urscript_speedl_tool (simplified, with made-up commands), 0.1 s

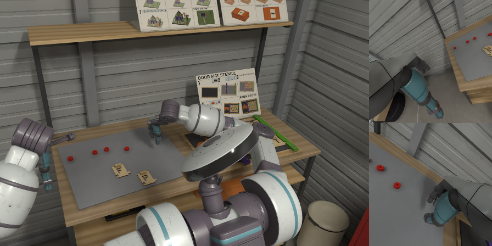R -95 937 1354, 0 100 3, -43 -3 90, 34, tips 21 30 153, 29 85 155, 6 85 154. L -430 718 796, -1 100 -1, 66 0 -75, 119, tips 21 14 152, 30 -130 154, 6 -130 154. Base. Camera 1021, 3 53 85, 100 -6 0

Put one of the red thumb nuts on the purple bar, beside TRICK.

right: speedl(in_tool([0.222, 0.076, -0.004, 0.03, 0.02, 0.03]), a=5)
right: rq_move(182)
right: set_thumb([0.000, 0.000, 0.000])
right: set_index([0.000, 0.000, 0.000])
right: set_middle([0.000, 0.000, 0.000])
left: speedl(in_tool([0.000, 0.000, 0.000, 0.00, 0.00, 0.00]), a=5)
left: rq_move(0)
left: set_thumb([0.000, 0.000, 0.000])
left: set_index([0.000, 0.000, 0.000])
left: set_middle([0.000, 0.000, 0.000])
set_base([0.000, 0.000, 0.00])
